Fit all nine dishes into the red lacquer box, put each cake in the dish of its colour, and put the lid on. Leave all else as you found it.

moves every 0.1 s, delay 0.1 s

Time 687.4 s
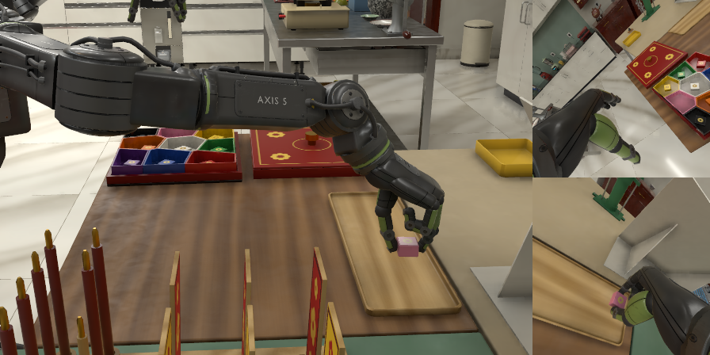C522 R546603457501600500600499499013t515527625i515565626m506543569r490541561l478540556e454544422 L433556648500600501400500503096t515512623i521394624m504394625r487393622l472396602e347550653

R469491554500492500500
R468496555500491500500
R467499555501491500500
R466499555501491500500
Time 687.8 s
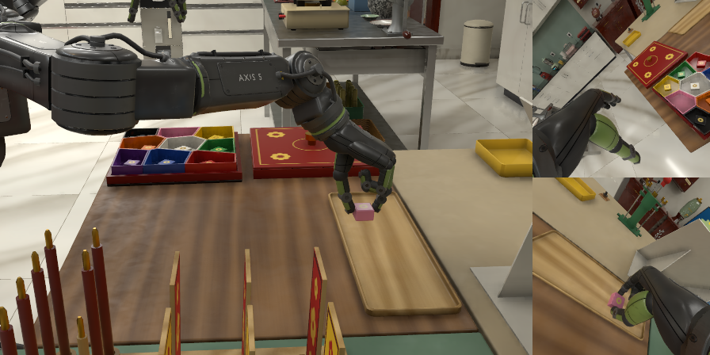C522 R533601480501600500599499511013t515527625i515565626m506543569r490541561l478540556e455544422 L433557648500600501400500503096t515512623i521394624m504394625r487393622l472396602e347551653

R466499555500491501500e513499511
R467499554500491501500e517498515
R467499554501491500500e518498518
R466499554501491500500
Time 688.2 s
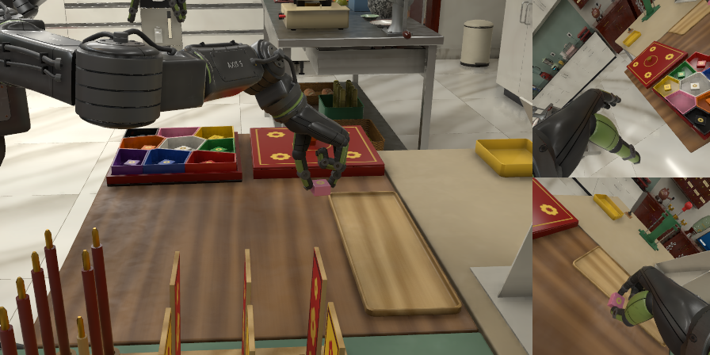C522 R518601504501600501597499525013t515527625i515565626m506543569r490541561l478540556e461543429 L433557648500600501400500503096t515512623i521394624m504394625r487393622l472396602e347550653

R466498554500490500500
R466499553500491501500
R465499553500491501500
R465499553501491500500e523499540
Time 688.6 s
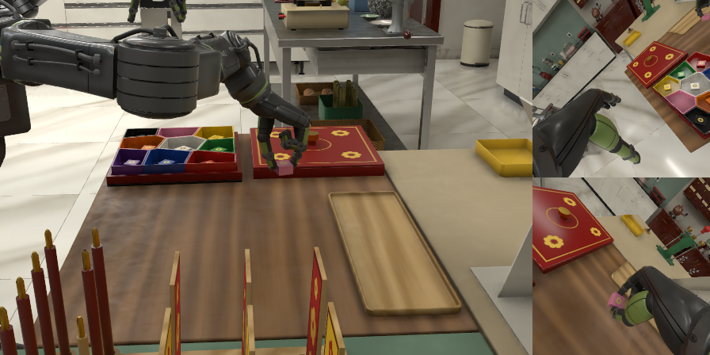C522 R504601527500600501593500538013t515527625i515565626m506543569r490541561l478540556e471545442 L433557648500600501400500503096t515512623i521394624m504394625r487393622l472396602e347550653

R465498553501491500500
R465498553500491500500
R465499553500491500500
R465499552501491500500e513502552
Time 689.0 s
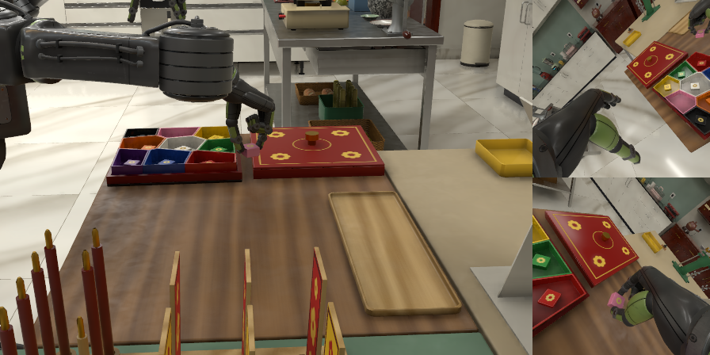C522 R489601551500600501587499550013t515527625i515565626m506543569r490541561l478540556e479545462 L433557648500600501400500503096t515512623i521394624m504394625r487393622l472396602e348551653

R465499551501491500500t499505499m500500499l500501499e509500554
R464499552500491500500e506501555
R464500552500491500500e501503558
R464499551501491500500e497501555
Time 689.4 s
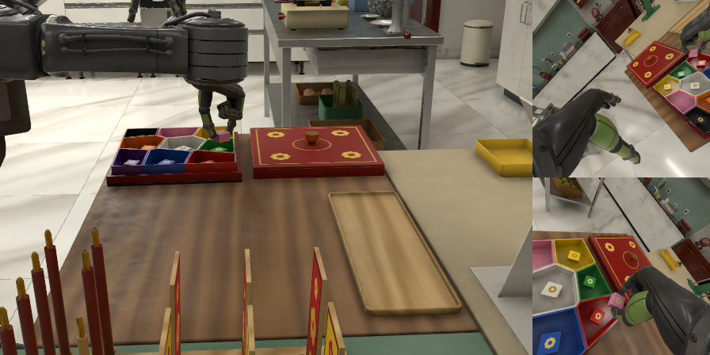C522 R473601574500600501579500561013t514527625i515565626m506543568r490541561l478541555e481545486 L433557648500600501400500503096t515512623i521394624m504394625r487393622l472396602e347550653

R464499551501491500500
R464499550501491500500
R464502549501491500500
R466504546501491500500e482505547
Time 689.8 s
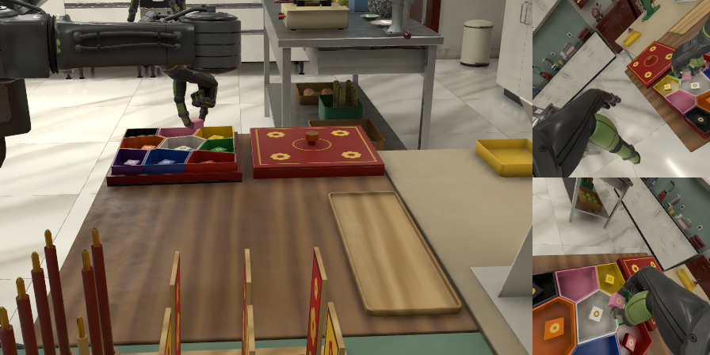C522 R457602596500600501570499571013t514527625i515565626m506543568r490541561l478541555e476547510 L433557648500600501400500503096t515512623i521394624m504394625r487393622l472396602e347551653

R474508535501493500500e484504536
R482512523501496500500
R491509510500498500500
hold
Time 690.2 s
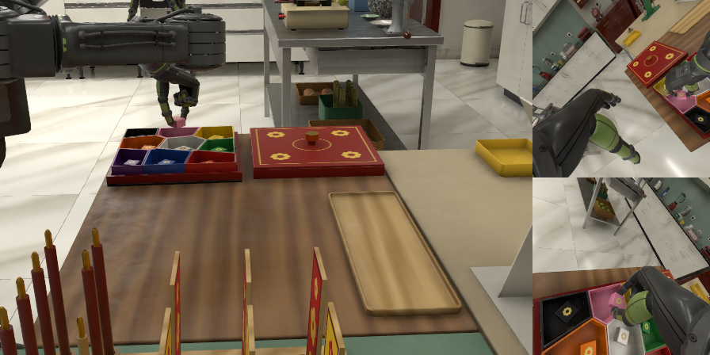C522 R449606608500600501565500576013t514527625i515565626m506543568r490541561l478541555e471549521 L433557648500600500400500503096t515512623i521394624m504394625r487393622l472396602e348551653

R501499498501500500500
hold
Rt501505499
hold
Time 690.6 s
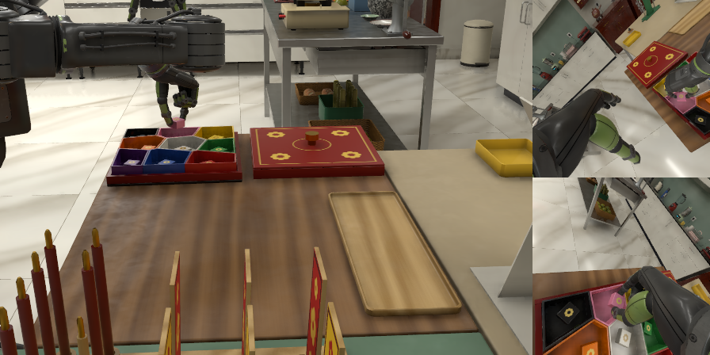C522 R449606607500600502565499576013t514527625i515565626m506543568r490541561l478541555e471550521 L433557648500600501400500503096t515512623i521394624m504394625r487393622l472396602e347551653

hold
R501499498
hold
hold
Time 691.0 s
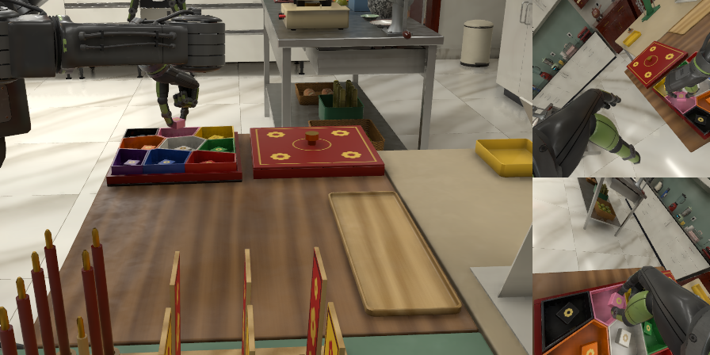C522 R449606607500600502565499576013t515527625i515565626m506543568r490541561l478541555e471550520 L433557648500600500400500503096t515512623i521394624m504394625r487393622l472396602e347551653

R500498498
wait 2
R502504500499500500500
R505510501499499500500
R503516500
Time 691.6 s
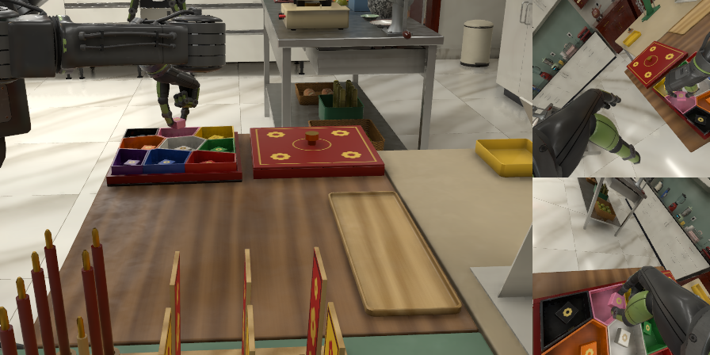C522 R450607607500600500565500576013t515527625i515565626m506543568r490541561l478541555e471551521 L433557648500600501400500503096t515512623i521394624m504394625r487393622l472396602e347551653

R501518499
R500517499
R500514499
R499509499
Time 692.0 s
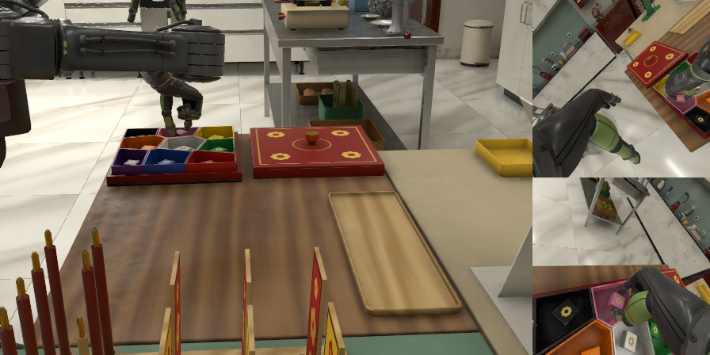C522 R451615608500600500564500577013t515527625i515565626m506543568r490541561l478541555e470555520 L433557648500600501400500503096t515512623i521394624m504394625r487393622l472396602e347551653

R499506499t501504499i500496499
Rt500501500i500499500
Rt500499500i500501500
Rt500497500i500504500
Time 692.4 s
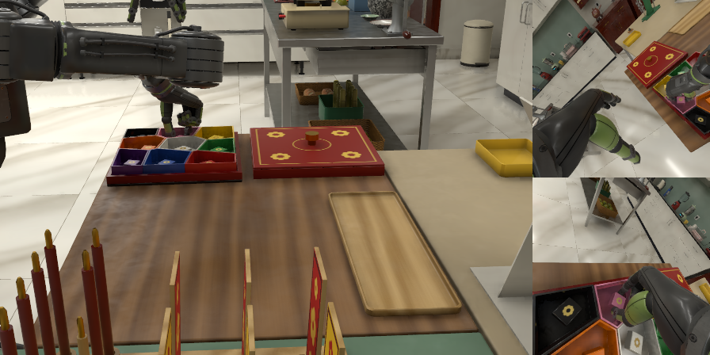C522 R451617608500600501564500577014t515526625i515566626m506543568r490541561l478541555e470556521 L433557648500600501400500503096t515512623i521394624m504394625r487393622l472396602e347551653

Rt500495500i500505500
Rt500496500
Rt500499500m500500502r500500502l500500501
Rm500499503l501499503
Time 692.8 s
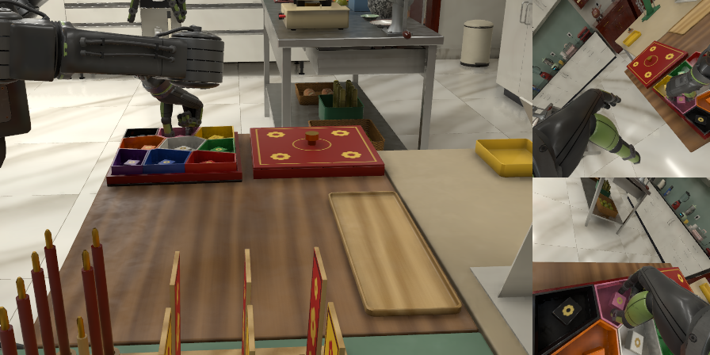C522 R451618608500600500564500577021t514522625i515571626m506543569r490541561l478541555e470557521 L433557648500600500400500503096t515512623i521394624m504394625r487393622l472396602e347551653

Rm500500505l501498503
Rm500500502r500500502l501499503
Rm500500502r500500502
Ri500499500m500501502l500500502
hold
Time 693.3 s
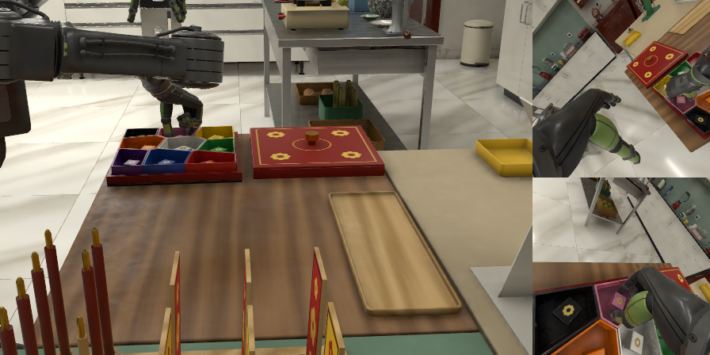C522 R451618608500600500564500577020t515522625i515571626m507543573r490541565l479539559e470557521 L433557648500600500400500503096t515512623i521394624m504394625r487393622l472396602e347551653

R500497499r500499501
R500487499
R500476499e502484501
R500471499
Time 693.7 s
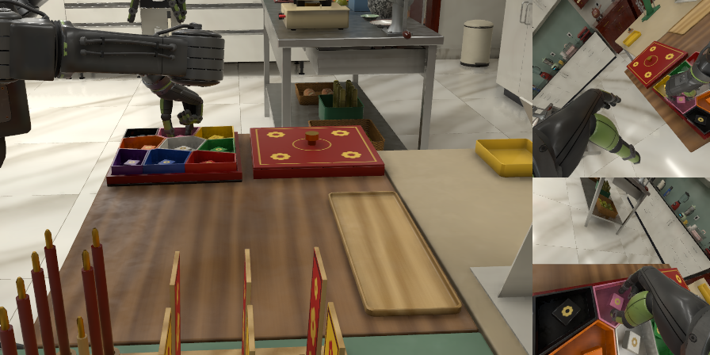C522 R451613608500600501564500577020t515522625i515571626m507544574r490541566l478539560e470553521 L433557648500600500400500503096t515512623i521394624m504394625r487393622l472396602e347551653

R500472499
R500482498
hold
hold
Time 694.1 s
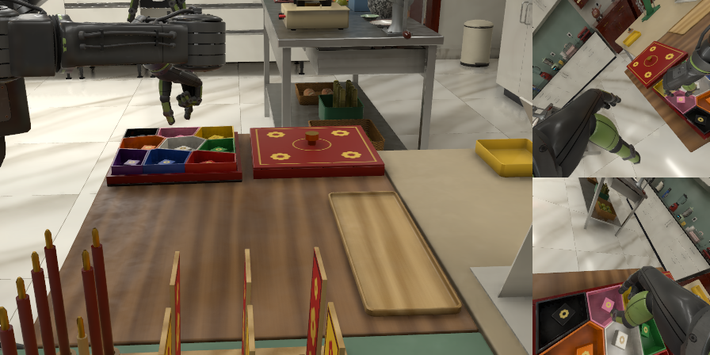C522 R451605608500600501564500577020t515522625i515571626m507544574r490540566l478539560e471549520 L433557648500600501400500503096t515512623i521394624m504394625r487393622l472396602e347551653

hold
Ri500502500
Rt500492501i501510501m499501510
Rt500480501i502522501m498513534
Rt501470499i504527499m498538547
Rt501473497i506524497m498557539
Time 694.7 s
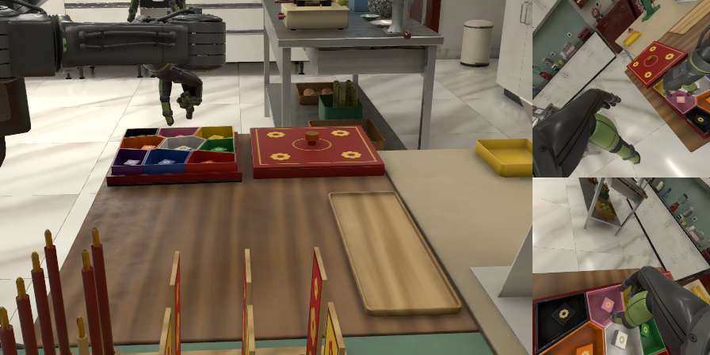C522 R451605608500600501564500577041t514510626i516586627m505548596r490540566l478539560e471549520 L433557648500600500400500503096t515512623i521394624m504394625r487393622l472396602e347550653

Ri507515497m502550518
Rt500492498m502529503
Rm502511500
hold
